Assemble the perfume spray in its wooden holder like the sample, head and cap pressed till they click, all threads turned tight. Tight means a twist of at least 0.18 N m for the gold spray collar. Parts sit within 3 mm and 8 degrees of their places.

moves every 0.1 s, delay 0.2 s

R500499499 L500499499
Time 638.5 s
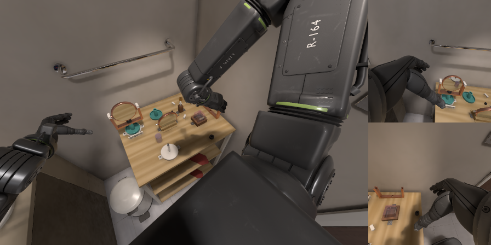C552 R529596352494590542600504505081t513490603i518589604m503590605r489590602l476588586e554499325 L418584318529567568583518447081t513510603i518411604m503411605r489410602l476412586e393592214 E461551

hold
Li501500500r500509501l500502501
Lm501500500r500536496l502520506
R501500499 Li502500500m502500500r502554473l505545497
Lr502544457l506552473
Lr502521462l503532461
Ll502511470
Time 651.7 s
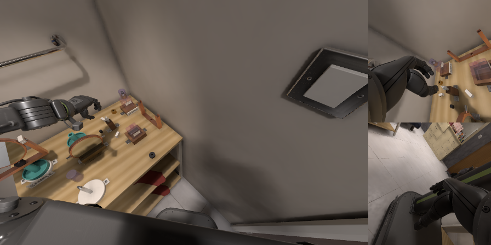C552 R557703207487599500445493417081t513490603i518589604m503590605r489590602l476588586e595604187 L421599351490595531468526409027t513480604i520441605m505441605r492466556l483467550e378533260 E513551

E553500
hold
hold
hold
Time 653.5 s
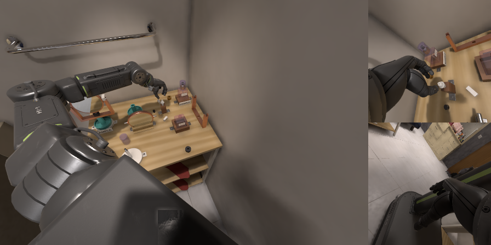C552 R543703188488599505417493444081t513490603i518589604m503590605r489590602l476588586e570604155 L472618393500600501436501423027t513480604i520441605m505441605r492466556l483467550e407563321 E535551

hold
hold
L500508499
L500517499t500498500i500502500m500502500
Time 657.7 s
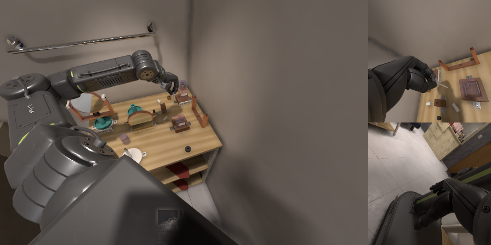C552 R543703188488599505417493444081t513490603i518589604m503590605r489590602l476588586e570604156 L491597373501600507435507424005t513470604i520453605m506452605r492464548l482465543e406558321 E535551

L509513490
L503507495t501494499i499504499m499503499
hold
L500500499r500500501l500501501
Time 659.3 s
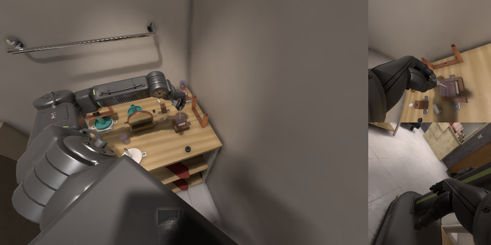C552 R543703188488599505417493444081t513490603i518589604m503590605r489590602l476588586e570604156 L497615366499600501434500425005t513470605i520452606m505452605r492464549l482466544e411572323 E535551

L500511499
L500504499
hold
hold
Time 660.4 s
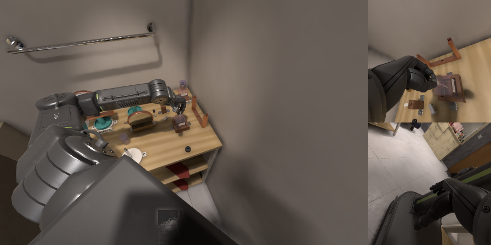C552 R543703188488599505417493444081t513490603i518589604m503590605r489590602l476588586e570604156 L497621366499600501434500425005t513470605i520452606m505452605r492464549l482466544e411573322 E535551

L500504500
L500508500
L500511499
L500510499
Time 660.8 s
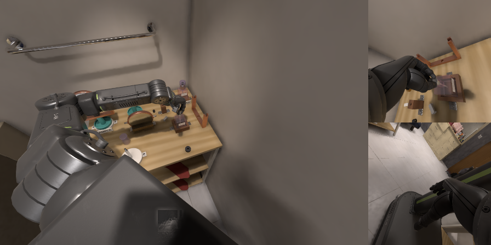C552 R543703188488599505417493444081t513490603i518589604m503590605r489590602l476588586e570604156 L497622366499600501434500425005t513470605i520453606m505453605r492464549l482466544e411573322 E535551

hold
hold
hold
hold
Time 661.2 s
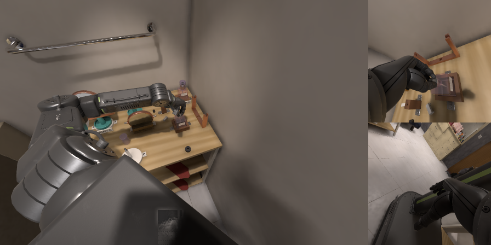C552 R543703188488599505417493444081t513490603i518589604m503590605r489590602l476588586e570604156 L497625366499600501434500425005t513470605i520453606m505453605r492464549l482466544e412575322 E535551

Lt500497499i499502499m500502499
Lt500499500i500501500m500501500
L500498500t500501500i500499500m500499500
Lt500501500i500498500m500498500
Lt500502500i500497500m500497500
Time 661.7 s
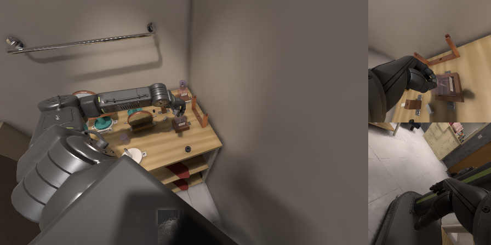C552 R543703188488599505417493444081t513490603i518589604m503590605r489590602l476588586e570604156 L497625366499600501434500425006t513471605i520452606m505452605r492464549l482466544e412575322 E535551

L500497499t500499500i500501500m500501500
L499485500502499500500t500504500i500494500m500495500r500500501l500500501
L498472503504499499500t500509500i500490500m500490500r500501503l500500502
L494468514509498497500t500515499i500484499m500484500r500501504l500500503
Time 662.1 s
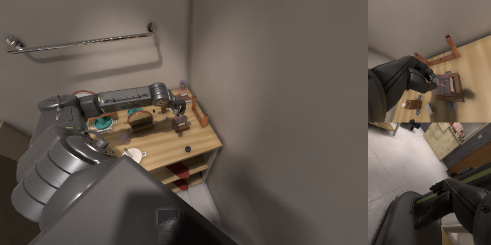C552 R543703188488599505417493444081t513490603i518589604m503590605r489590602l476588586e570604156 L497624366499600501434500425009t513472605i520451606m505451605r492464549l482466544e412575322 E535551

L489474527515498494500t500513499i500487499m500486500r499500503
L484483541519496493500i500492500r499500502
L481489549520495494500r500500502l500500501
L480494555517494496500m500499500l500500501
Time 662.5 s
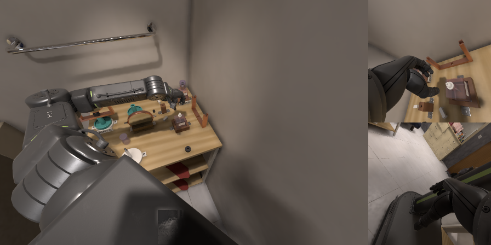C552 R543703188488599505417493444081t513490603i518589604m503590605r489590602l476588586e570604156 L495615371502599511436510424036t513485604i520436605m505436605r492465552l481466547e409569322 E535551

L480497558514493497500
L479501561509492498500r500501502l501501502
L479505561506492498500
L480513560502492499500
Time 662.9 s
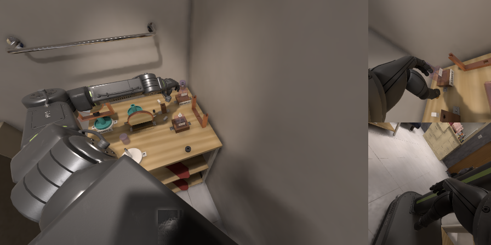C552 R543703188488599505417493444081t513490603i518589604m503590605r489590602l476588586e570604156 L488612393507594533443531424043t513489604i520433606m505433605r492465554l481466548e408569321 E535551

L481521557498492500500
L484532550491492501500
L488539542485493501500
L493543530481494502500
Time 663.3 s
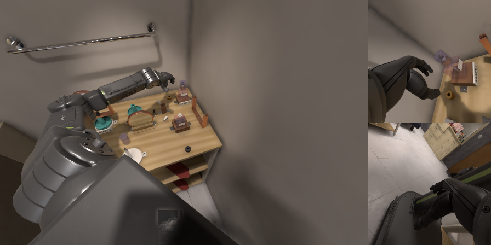C552 R543703188488599505417493444081t513490603i518589604m503590605r489590602l476588586e570604156 L481617415505594534451532419043t513489604i520433606m505433605r492466556l482467550e416577325 E535551

L496542519480495502500
L499538510481497502500
L501532504484498502500
L502520501490499501500
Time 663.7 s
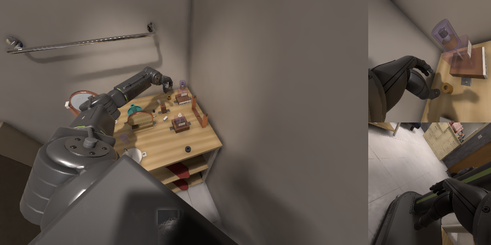C552 R543703188488599505417493444081t513490603i518589604m503590605r489590602l476588586e570604155 L477631424502599515457514411043t513489604i520433606m505433605r492466556l482467550e431583332 E535551

hold
hold
R500500499
hold
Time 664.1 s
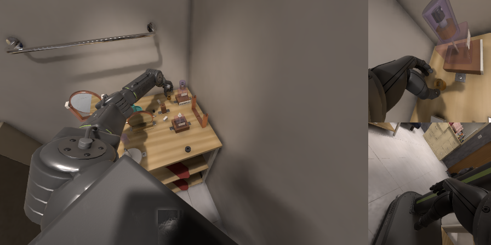C552 R542703188488599505417493444081t513490603i518589604m503590605r489590602l476588586e570604155 L477639425500600500458500409043t513489604i520433606m505433605r492466556l482467550e442584335 E535551

L500501499
L500508498
L500516497t500497500i500503499m500503500
L500520497i500502500m500501500r500500499
L500519498t500492500i499504500m500503500r500500498l500500499
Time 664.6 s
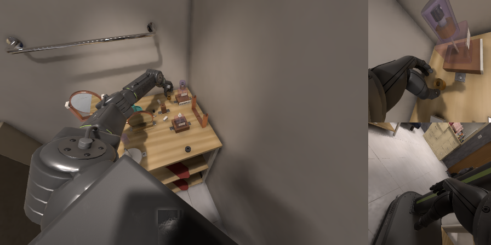C552 R543703188488599505417493444081t513490603i518589604m503590605r489590602l476588586e570604155 L477640425500600500458500409043t513489604i520433606m505433605r492466556l482467550e442584335 E535551

L500511499t500499500i499500500m500501500r500500499l500501500
Lt500496500i500502500m500503500l500501500
Lt500502500i501500500m500501500r500500501l500500501
Lt500499500i500502500m500502500
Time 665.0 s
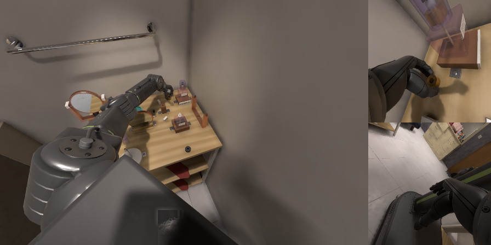C552 R543703188488599505417493444081t513490603i518589604m503590605r489590602l476588586e570604155 L478647424500600500458500409035t513483604i520436605m505435605r492466555l482467549e445587335 E535551

Lt500497500i500505500m500505500
hold
Lt500496500i500505500m500505500
Lt500496500i500505500m500505500
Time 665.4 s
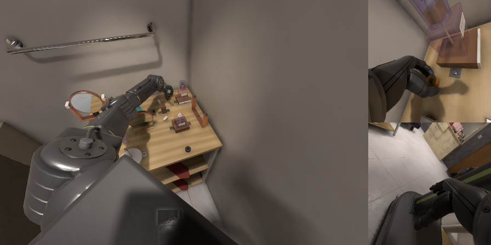C552 R543703188488599505417493444081t513490603i518589604m503590605r489590602l476588586e570604155 L478647425500600500458500409032t513483604i520438605m505438605r492466555l482467550e445587335 E535551

Li500505500m500505500
Lt500502500i500500499m500502500
Lt500496499i500502499m500501499
Lt501490498i499503499m500502499r500500498l500500498
Lt501486497i499506499m500504498l501500498
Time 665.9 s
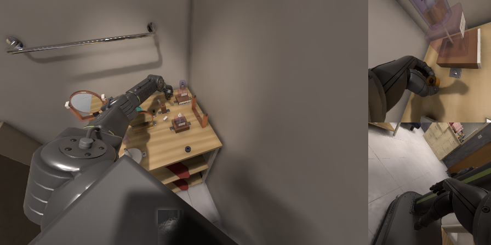C552 R543703188488599505417493444081t513490603i518589604m503590605r489590602l476588586e570604155 L477647425500600500458500409025t513482605i520443605m505444605r492466555l482467550e445587335 E535551

Lr500500497
Li499507498m500505498l501499498
Lr500500498l501500498
Lr500500498l500500498
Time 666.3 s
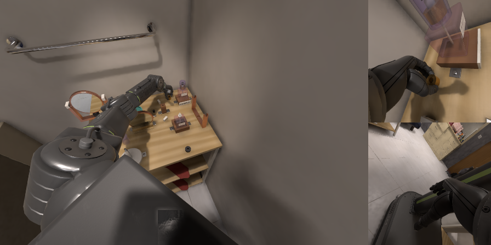C552 R543703188488599505417493444081t513490603i518589604m503590605r489590602l476588586e570604155 L477647425500600500458500409023t513479604i520443605m505444605r492466553l482467548e445587335 E535551

Lr500500498l500500498
hold
L500498499r500500498l500500498
L500488499503500500500
L499477498507500500500
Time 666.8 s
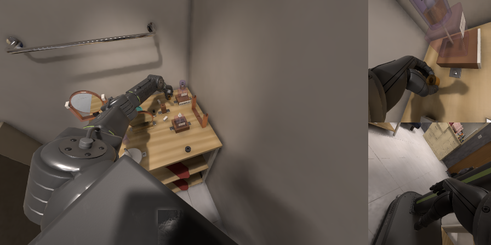C552 R543703188488599505417493444081t513490603i518589604m503590605r489590602l476588586e570604155 L478647425500600500458500409023t513479604i520444605m505444605r492466550l482467545e445587335 E535551

L499467496513501499500r500499498l500499499
L500462493517501498500
L502457489520501497500e455489484
L504453485521501497500
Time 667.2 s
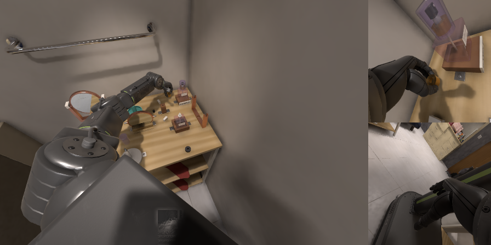C552 R543703188488599505417493444081t513490603i518589604m503590605r489590602l476588586e570604155 L477639424500599510458510410022t513479604i520444605m505444605r492466548l482466544e438586333 E535551

L507450477518502497500
L510450470513502498500m500504499r499499499l500499499
L513454461507502498500
L515462454
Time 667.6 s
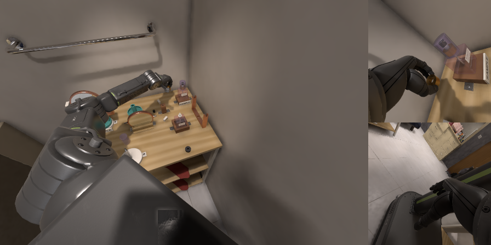C552 R543703188488599505417493444081t513490603i518589604m503590605r489590602l476588586e570604156 L479623420504594534457532415022t513479604i520444605m505444605r492465548l482466543e423582327 E535551

L517474447499502499500
L519483444497502499500
L519492442494502499500
L519497442492502499500
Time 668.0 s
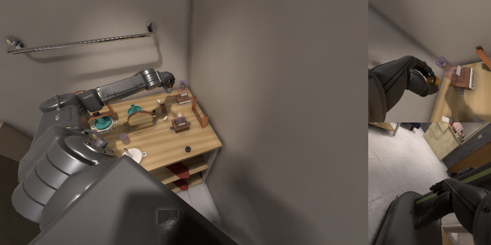C552 R543703188488599505417493444081t513490603i518589604m503590605r489590602l476588586e570604156 L484610403506593537456536418022t513479604i520444605m505444605r491465547l482465543e413575323 E535551

L519501443487502501500
L519504445483502502500
L518507450480501504500
L516511456480501505500
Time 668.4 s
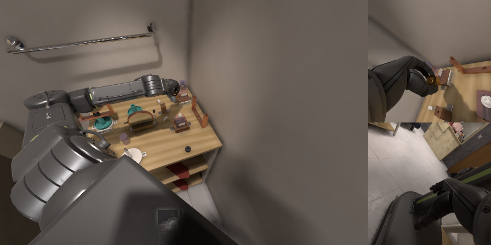C552 R543703188488599505417493444081t513490603i518589604m503590605r489590602l476588586e570604156 L491609383507596527454527415022t513479604i520444605m505444605r491465547l482465543e408570321 E535551

L512516467482501505500
L508519479486501504500
L504514489
L502507495496500501500t500493498i500505499m500502499r500499500
